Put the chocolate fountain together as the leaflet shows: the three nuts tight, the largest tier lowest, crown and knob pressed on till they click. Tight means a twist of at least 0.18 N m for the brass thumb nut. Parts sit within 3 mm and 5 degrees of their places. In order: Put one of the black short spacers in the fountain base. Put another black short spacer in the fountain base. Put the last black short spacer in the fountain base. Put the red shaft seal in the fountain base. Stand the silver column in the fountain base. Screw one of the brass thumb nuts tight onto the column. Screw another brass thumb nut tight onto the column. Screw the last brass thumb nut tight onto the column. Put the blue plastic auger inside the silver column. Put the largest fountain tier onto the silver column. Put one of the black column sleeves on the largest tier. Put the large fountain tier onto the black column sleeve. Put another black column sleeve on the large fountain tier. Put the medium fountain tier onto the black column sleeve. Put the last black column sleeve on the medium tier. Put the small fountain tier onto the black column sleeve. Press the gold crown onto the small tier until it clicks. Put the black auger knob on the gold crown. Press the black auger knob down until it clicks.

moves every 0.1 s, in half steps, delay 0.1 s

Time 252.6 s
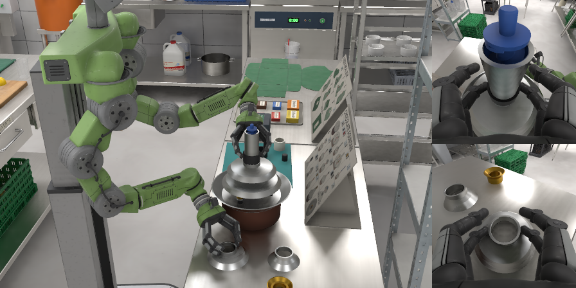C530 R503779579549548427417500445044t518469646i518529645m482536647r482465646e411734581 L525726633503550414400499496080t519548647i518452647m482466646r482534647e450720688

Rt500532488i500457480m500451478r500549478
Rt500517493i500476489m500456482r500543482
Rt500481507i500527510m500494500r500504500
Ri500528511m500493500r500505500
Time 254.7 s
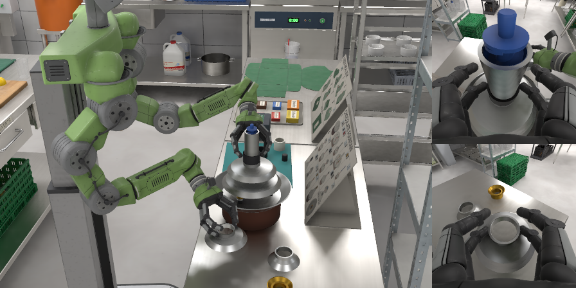C530 R502754579551549429419500442041t518471646i518529646m482534647r482466647e407728579 L524725634503550414400499496090t519553647i518447647m482460646r482540647e450719689

R506390519498492500500r500523494e521500510 L495480550t500497500i500502500
R507390527498492498500m500476493r500524493e528488517 L495480574i500503500r500504500e501492510
R509394535498490498500m500475493r500525493 L498490596500494500500
R512396537498490500500 L503508611500488500500
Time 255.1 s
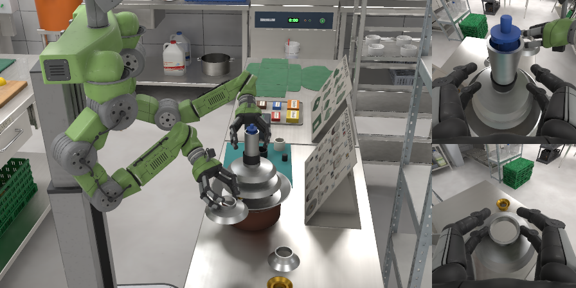C530 R504730584556549433423501436041t518471646i518529646m482534647r482466647e412725581 L524721646504550414400500495086t519551647i518448647m482450646r482550647e450717693

R514398542500490500500m500474492r500526493 L509528613500480500500
R514398544500488500500m500473491r500527492 L513542610500476500500
R514400546500486500500m500472491r500528492e550476543 L516552606502474500500
R516402546500486500500m500471491e555480554 L518556606502472500500
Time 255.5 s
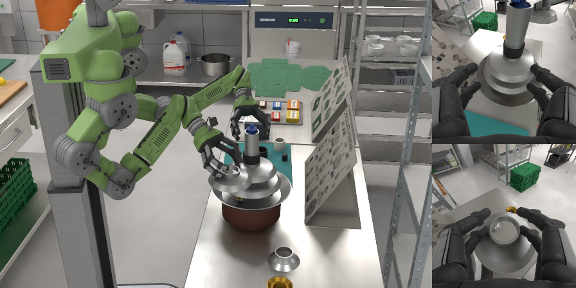C530 R507708593562549438429500429041t518471646i518529646m482534647r482466647e423719590 L527728671518550415402500480086t519551647i518449647m482450646r482550647e447720699

R517404548500486498500r500529491e560480562 L518558604502472500500e495514514
R519406554500486498500m500470491r500530491e561474570 L518558604500474498500e495512526
R522412560500486500500m500469490r500531490 L518558604500474498500e499520528
R525422569500484500500e559468576 L518558602502472500500e500512516
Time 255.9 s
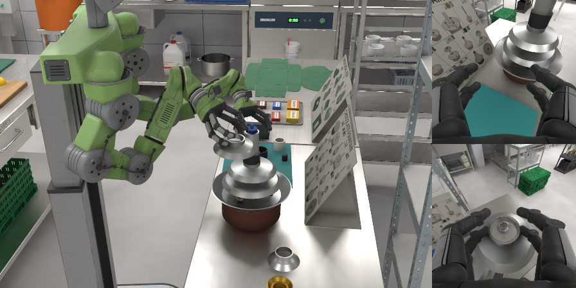C530 R512688605568549445437500422041t518471646i518529646m482533647r482466647e436713604 L532740694534549420408500461086t519551647i518449647m482450646r482550647e446723705

R531444575500484498500m500468490r500532490 L518560600502472500500
R534468582500484498500m500467489r500533489 L518564602502472500500
R534494582500484498500 L518564600502470500500
R532516578500484498500m500466488r500534488 L517566594502470500500
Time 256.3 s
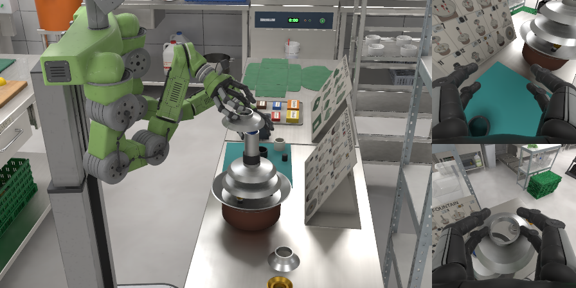C530 R520677622573549452446500416041t518471646i518529646m482533647r482466647e445708617 L537754716549549428418499443086t519551647i518449647m482450646r482550647e448725712

R524536559500486498500m500465488r500535488 L512566580502472500500
R514550538500490498500 L510562563502476500500
R505562515m500464487r500536487 L504552537504484498500
R500566500m500463487r500537487 L501538512
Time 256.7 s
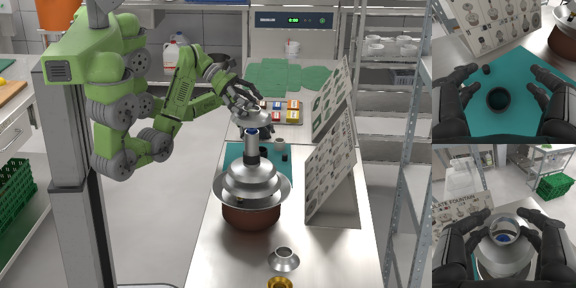C530 R525686635577548458452500412041t518471646i518529646m482533647r482466647e444713618 L541768733561549437429499430086t519551647i518449647m482450646r482550647e449727717

R496552496 L500520502
R496534498m500462486r500538486
R498516500r500539486
Rm500461485r500539485
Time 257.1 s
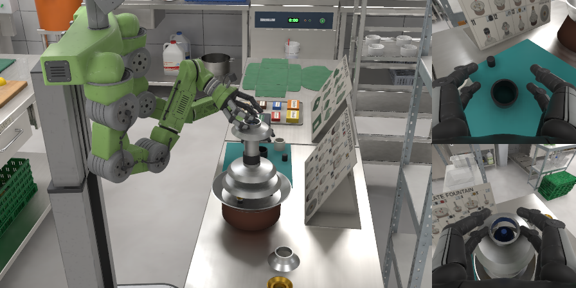C530 R525696634577548459453500412041t518471646i518529646m482533647r482466647e442718615 L541772734562550439430500429086t519551647i518449647m482450646r482550647e449728717

R496498498m500460485r500540485
hold
Rr500541484
Rm500459484
R498498496 L498498496
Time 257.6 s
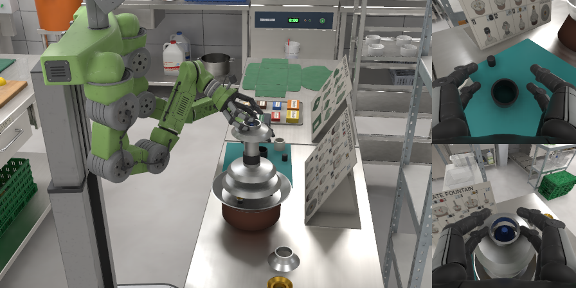C530 R525696634577548459453500412041t518471646i518529646m482533647r482467647e442718615 L541772734562550440430501429086t519551647i518449647m482450646r482550647e449728717

R496498496 L498496496
R496498496
hold
hold
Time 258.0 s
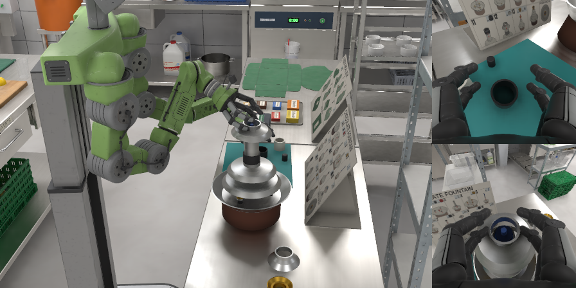C530 R525696634577548459453500412041t518471646i518529646m482533647r482467647e442718615 L541772733562550440430501429086t519551647i518449647m482450646r482550647e449728717

hold
R496502500500500498500
R496506500498500496500
R496506500497500494500
R496506500
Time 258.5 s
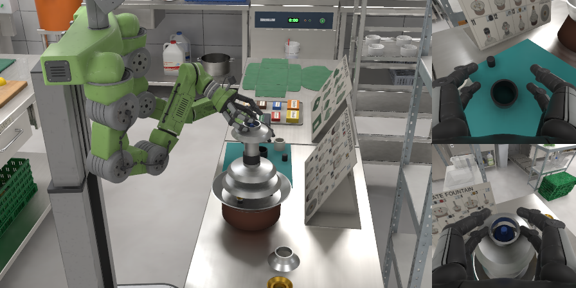C530 R525697634578546458453500412041t518471646i518529646m482533647r482467647e441720614 L541772734562550439430500429086t519551647i518449647m482450646r482550647e449728717

R496508500498500498500
R498508498500500498500
R498508498
R498508498
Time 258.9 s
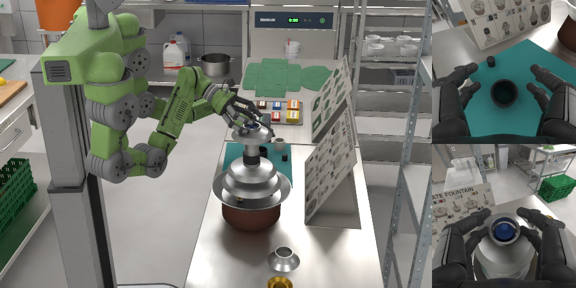C530 R525699635579544458453500412041t518471646i518529646m482533647r482467647e440721613 L541772734562550440430501429086t519551647i518449647m482450646r482550647e449728717

R496508498
R496508498
R498506498
R498506498
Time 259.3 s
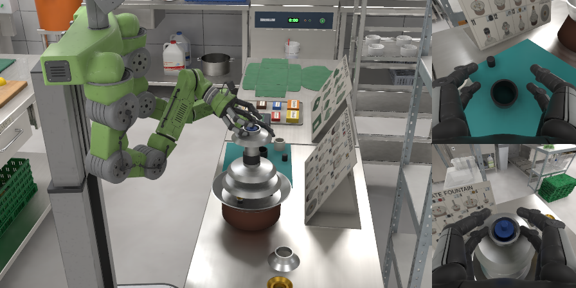C530 R525701635579545458453500412041t518471646i518529646m482533647r482467647e440722613 L541772734562550440430501429086t519551647i518449647m482450646r482550647e449728717

R498508498
R496508498
hold
hold
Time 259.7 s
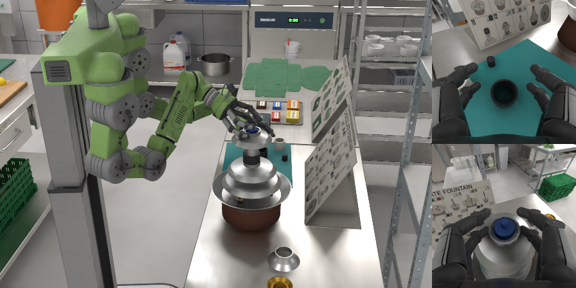C530 R525703635579544458453500412041t518471646i518529646m482533647r482467647e439723612 L541772734562550440430501429086t519551647i518449647m482450646r482550647e449728717

R498510498e495494491 L496514498t500498500m500502501r500499500e504488504
R498524498e491502487 L494530497t500495500i500504500m500505501r500495500e504486504
R498538498e495502493 L494534497500498502500m500504500e504500504
R496548498 L494532497
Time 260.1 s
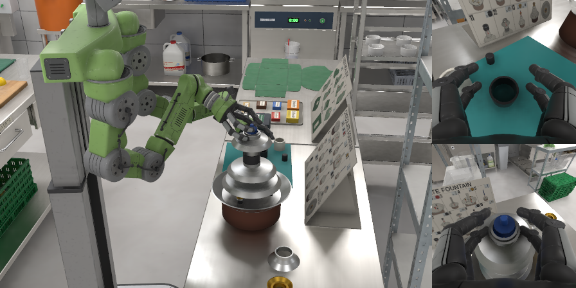C530 R525708635579545458453500412041t518471646i518529646m482533647r482467647e437724610 L541777733562550439430500428079t519547647i518452647m482453647r482547647e449727718

R496552498 L498516498i500504500m500504500r500496500
R498550498 Lt500490499i500517498m500517498r500482498
R498538498 Lt500499500i500501500m500500499r500501500
R496524498 Lt500502500i500497500m500496500r500505500
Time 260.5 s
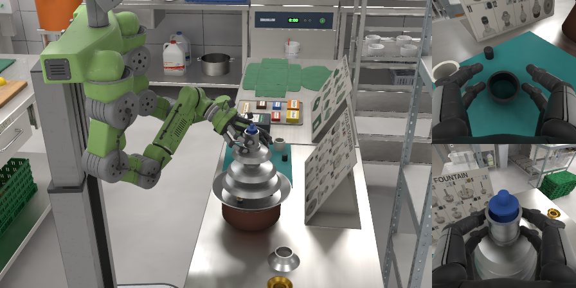C530 R525719635579544458453500412041t518471646i518529646m482533647r482467647e435728606 L541779733562550440430500428063t519541646i518462646m482463646r482536646e449727718

R496512498
hold
hold
Lm500499500
Rt500488500i500511500m500483496r500517496
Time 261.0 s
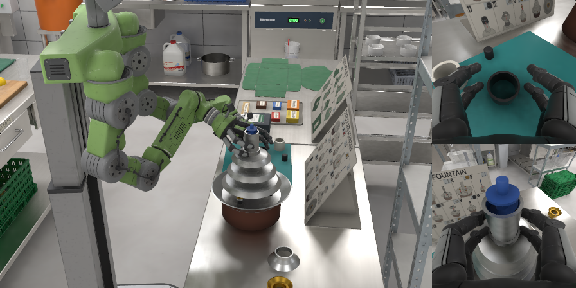C530 R525721635579544458453500412041t518471646i518529646m482533647r482467647e434728606 L541779733562550440431500428074t519545647i518455647m482455647r482545647e449727718

Rt500483500i500516500m500518500r500482500
Ri500515500m500519500r500481500
Rm500519500r500481500
Rm500508499r500492499
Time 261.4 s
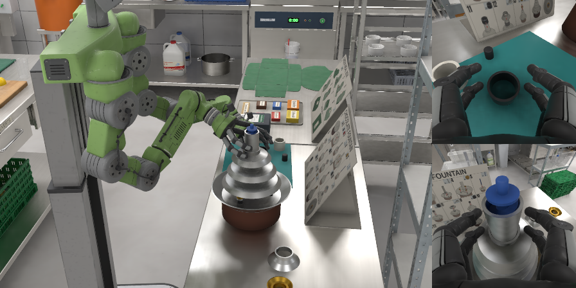C530 R525721635579545458453500412073t518455646i518544646m482550647r482450647e434728606 L541779733562550440431500428074t519545647i518455647m482455647r482545647e449727718

Rm500498499r500502499
Rm500494499r500506499
Rm500495500r500505500
hold
hold
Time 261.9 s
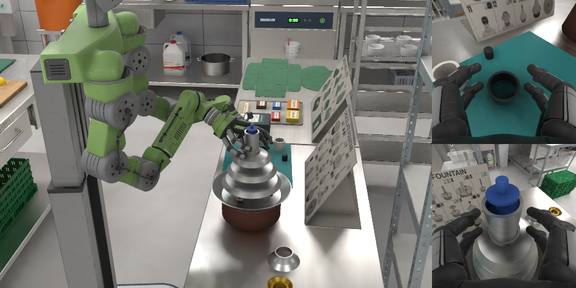C530 R525721635579544458453500412075t518454646i518545646m482547646r482453646e434728606 L541779733562550440431500428074t519545647i518455647m482455647r482545647e449727718

Rr500501500 Lm500515500r500485500
Lm500512502r500488502
Lm500518498r500482498
Lm500518497r500482497
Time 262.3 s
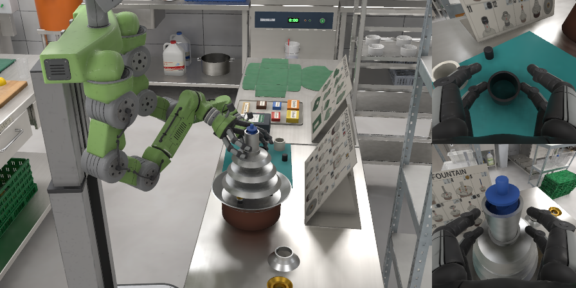C530 R525721635579544458453500412075t518454646i518545646m482546647r482454646e434728606 L541779733562550440431500428074t519545647i518455647m482465648r482535648e449727718

Lm500518496r500482496
Lm500518496r500482496
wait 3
R485488505t500498500i500503500m500502500r500498500 L498480498
R468476515 L496458496
